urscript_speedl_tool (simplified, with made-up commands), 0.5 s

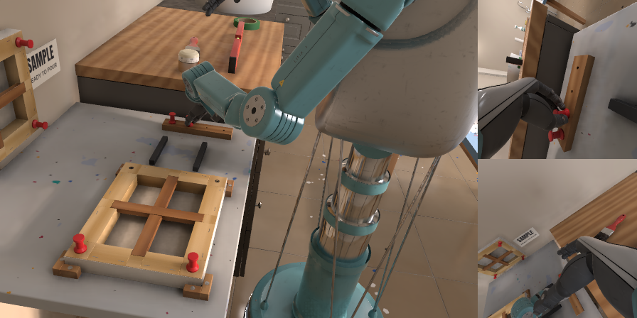R -20 231 1076, -44 49 -75, -65 41 64, 96, tips 15 -12 123, 21 106 124, 4 106 125. L -82 542 1021, -44 87 21, -43 0 -90, 9, tips 15 -35 125, 23 -59 125, 6 -58 126. Base. Camera 579, 6 54 84, 99 -10 0

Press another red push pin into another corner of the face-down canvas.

right: speedl(in_tool([0.000, 0.000, 0.000, 0.00, 0.00, 0.00]), a=5)
right: rq_move(0)
right: set_thumb([0.000, 0.000, 0.000])
right: set_index([0.000, 0.000, 0.000])
right: set_middle([0.000, 0.000, 0.000])
left: speedl(in_tool([-0.016, 0.022, -0.070, 0.00, 0.00, 0.00]), a=5)
left: rq_move(242)
left: set_thumb([0.000, -0.004, -0.002])
left: set_index([0.000, 0.008, 0.001])
left: set_middle([-0.001, 0.001, 0.000])
set_base([0.000, 0.000, 0.000])
